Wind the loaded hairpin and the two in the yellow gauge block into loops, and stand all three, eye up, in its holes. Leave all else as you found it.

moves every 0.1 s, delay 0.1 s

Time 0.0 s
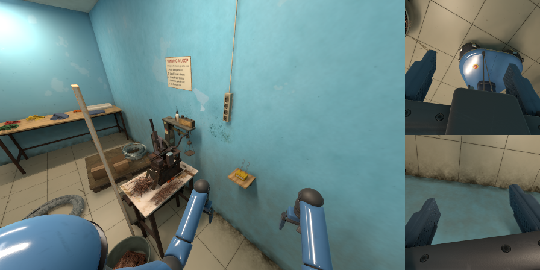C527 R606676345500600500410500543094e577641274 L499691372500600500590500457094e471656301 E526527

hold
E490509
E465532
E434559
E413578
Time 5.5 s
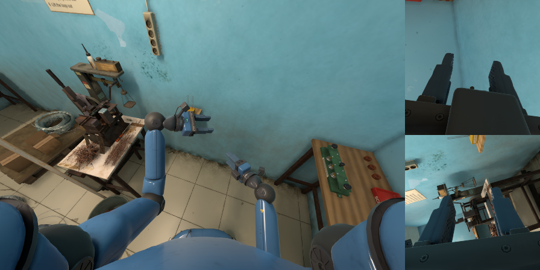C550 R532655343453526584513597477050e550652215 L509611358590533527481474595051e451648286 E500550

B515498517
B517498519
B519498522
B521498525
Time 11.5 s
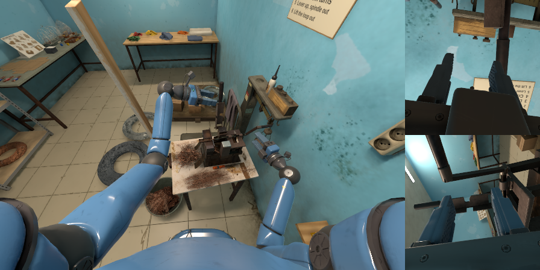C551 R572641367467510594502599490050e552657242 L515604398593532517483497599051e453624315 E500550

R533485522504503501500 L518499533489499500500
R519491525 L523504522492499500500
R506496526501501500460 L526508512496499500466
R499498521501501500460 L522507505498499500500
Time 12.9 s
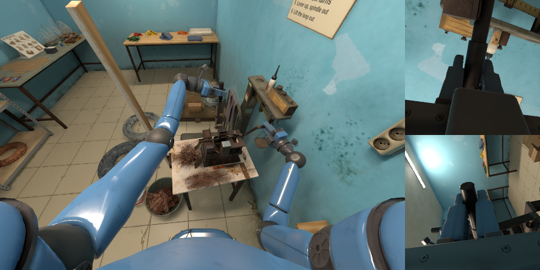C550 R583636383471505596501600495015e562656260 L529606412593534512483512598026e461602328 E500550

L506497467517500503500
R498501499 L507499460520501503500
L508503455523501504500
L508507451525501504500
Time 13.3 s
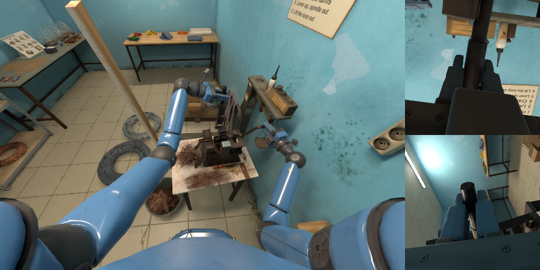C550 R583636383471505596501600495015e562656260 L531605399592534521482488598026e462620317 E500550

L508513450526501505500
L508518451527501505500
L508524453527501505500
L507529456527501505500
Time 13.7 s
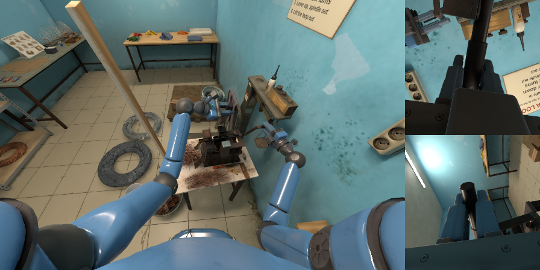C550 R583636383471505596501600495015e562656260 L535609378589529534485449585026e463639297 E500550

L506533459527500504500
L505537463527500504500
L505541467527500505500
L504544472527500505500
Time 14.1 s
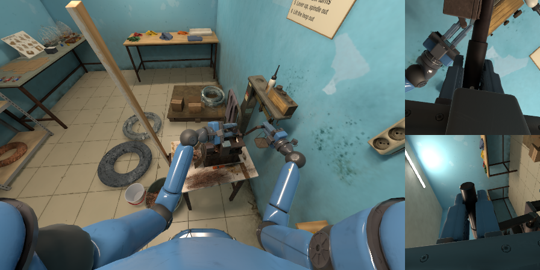C550 R583636383471505596501600495015e562656260 L538623360588519544489418557026e458652272 E500550

L503545477526500505500
L502544482525500504500
L501541487523500504500
R499501499 L500535492518500503500
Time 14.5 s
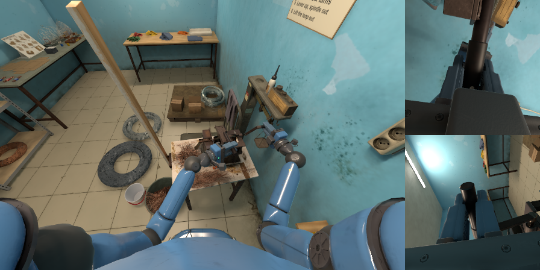C550 R583636383471505596501600495015e562656260 L540642349587507549496402520026e451657253 E500550

L500525495512500503500
R500501500 L499512498506500502500
L499503499
hold
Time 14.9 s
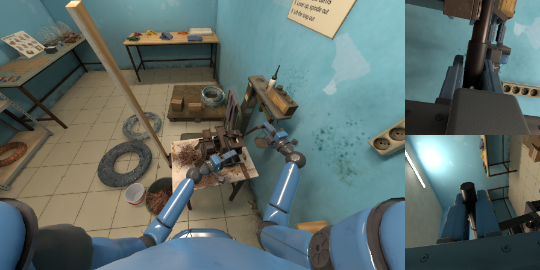C550 R583636383471505596501600495015e562656260 L541653347586500550500400500026e449657249 E500550

hold
R503510482
R506522465
R506540460
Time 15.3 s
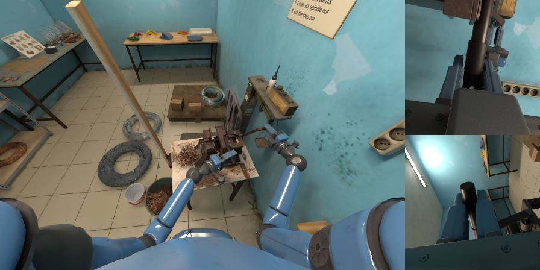C551 R584638378471504596501600496015e561656258 L541653346587500550500400500026e449657248 E500550

R505553466
R503564481
R500568498
R497566516
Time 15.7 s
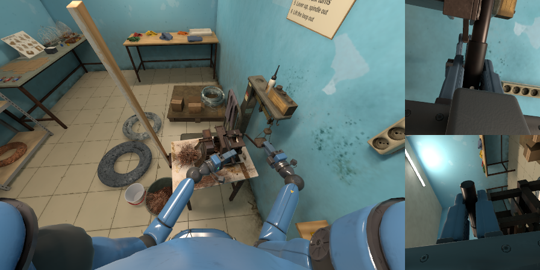C550 R586660367471503596501600497015e555657247 L541653347586500551500400500026e449657250 E500550

R494560530
R492547543
R491536553
R490519560
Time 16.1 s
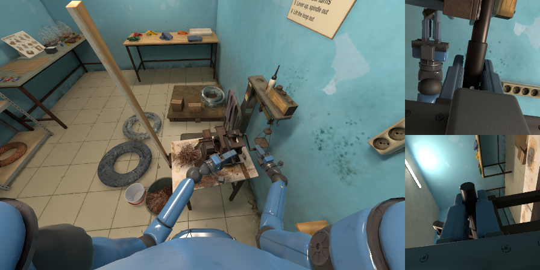C550 R583683381471503596501600497015e560656257 L541653347586500550500400500026e449657249 E500550

R489503563
R489484561
R490468556
R492452545
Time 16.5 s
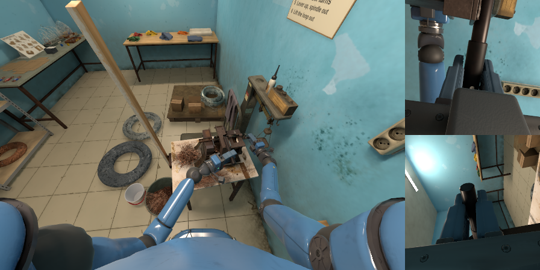C550 R579682406471505596501600495015e568650279 L541653347586500550500400500026e448657249 E500550

R494441532
R498434514
R500431497
R503435479
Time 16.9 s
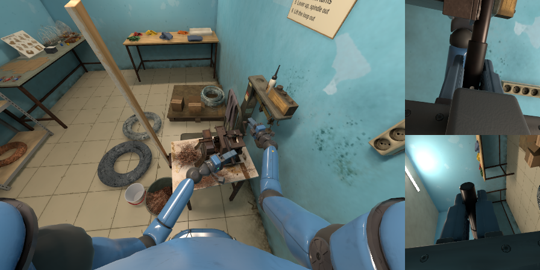C551 R576658418471505596501600495015e568646286 L541653346587500550500400500026e448657248 E500550

R506442463
R509455451
R510468443
R510486438
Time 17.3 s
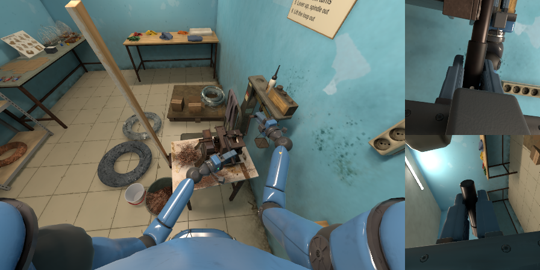C551 R580636402471505596501600495015e566651276 L541653346587500550500400500026e449657248 E500550

R510503436
R510522440
R508539447
R506555460
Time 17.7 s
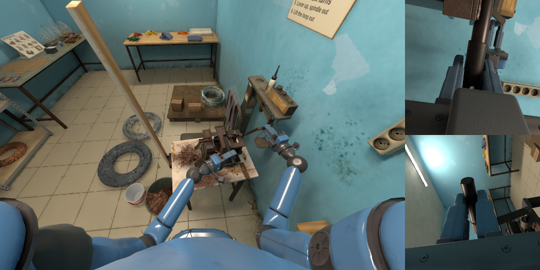C550 R584638376471502596501600498015e561656257 L541653347586500550500400500026e449657249 E500550

R504566475
R501572494
R498571512
R495565529
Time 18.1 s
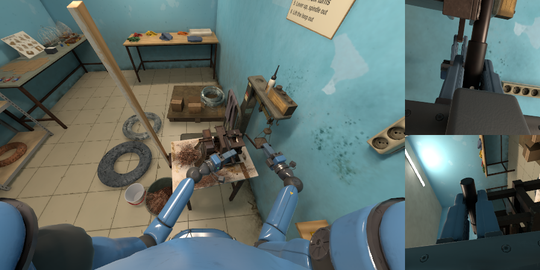C550 R586663367471503596501600497015e554657247 L541653348586500551500400499026e449657250 E500550

R493556542
R491541552
R489527559
R489510564
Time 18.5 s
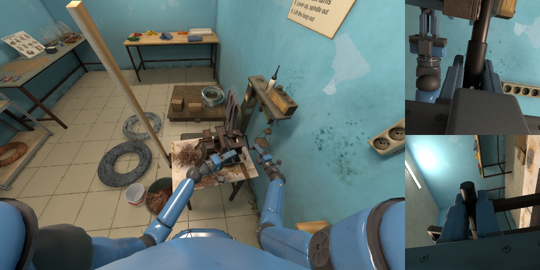C550 R583684384471504596501600496015e562656259 L541653347586500551500400500026e449657249 E500550

R489493564
R490474560
R491459552
R494445538
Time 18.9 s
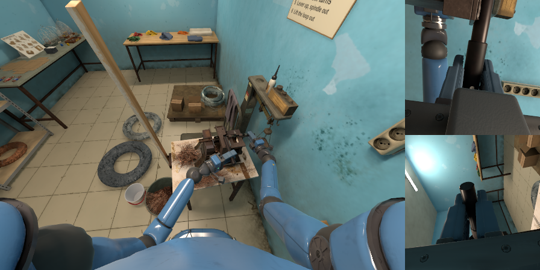C551 R578680409471506596501600494015e568649281 L541653346586500550500400500026e448657249 E500550

R496437522
R499432504
R502433487
R505440470
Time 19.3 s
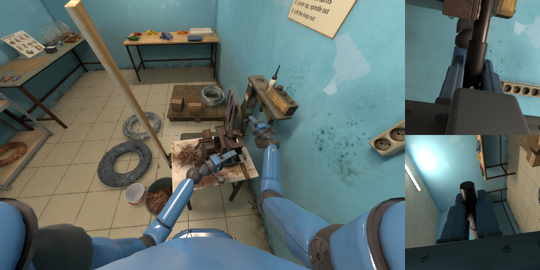C551 R577654417471505595501600495015e568647285 L541653346587500550500400500026e448657248 E500550

R508450457
R509465446
R510478440
R510496441
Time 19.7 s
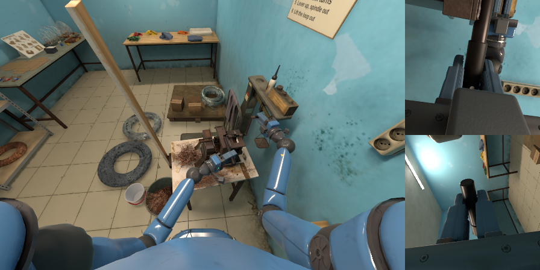C551 R580635398471505596501600495015e566652273 L541653346587500550500400500026e449657248 E500550

R509509448
R505511467
hold
hold
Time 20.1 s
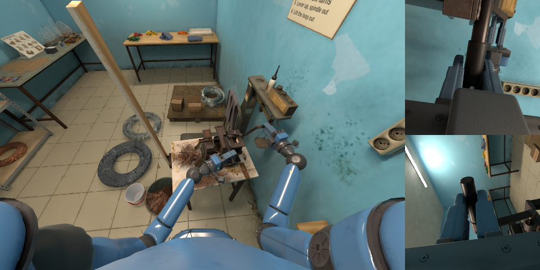C550 R583635381471504596501600496015e562656259 L541653347587500550500400500026e449657249 E500550

hold
R503516482
R506530466
R506548464
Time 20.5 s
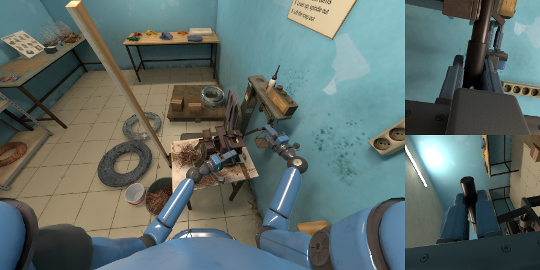C551 R584638376471503596501600497015e561656256 L541653346586500550500400500026e449657249 E500550

R505562474
R502573490
R499574508
R496567526
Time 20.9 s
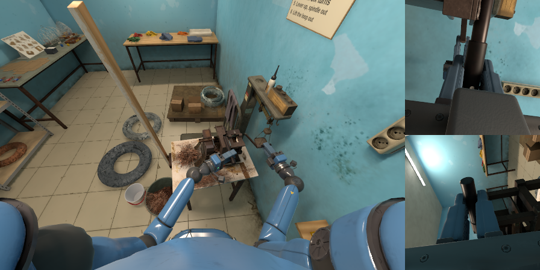C550 R586662366471503596501600497015e554657247 L541653348586500551500400499026e449657250 E500550

R493558539
R491545550
R490532559
R489515564
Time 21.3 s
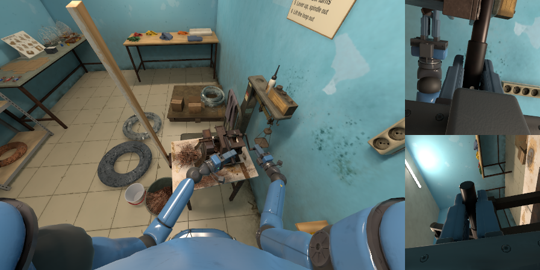C550 R583683382471503596501600497015e561656258 L541653347586500551500400499026e449657249 E500550

R489498565
R490478561
R491462555
R493447542
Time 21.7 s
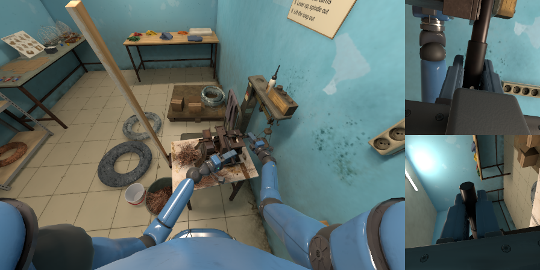C551 R578681408471506596501600494015e568649280 L541653346586500550500400499026e448657249 E500550

R496438526
R499433508
R502433491
R505440474
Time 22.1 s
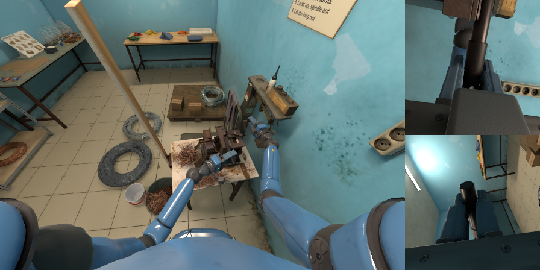C551 R577655417471505595501600495015e568646286 L541653346587500550500400500026e448657248 E500550

R507448460
R509461448
R510474440
R511492437
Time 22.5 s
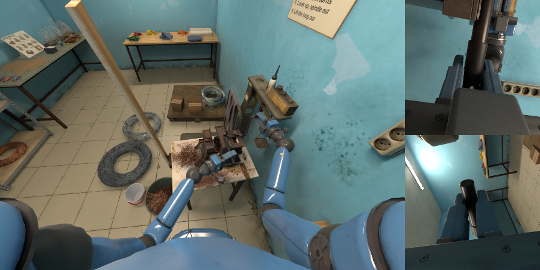C551 R580635399471506595501600495015e566651274 L541653346587500550500400500026e449657248 E500550

R511509437
R510528441
R508544450
R506560464
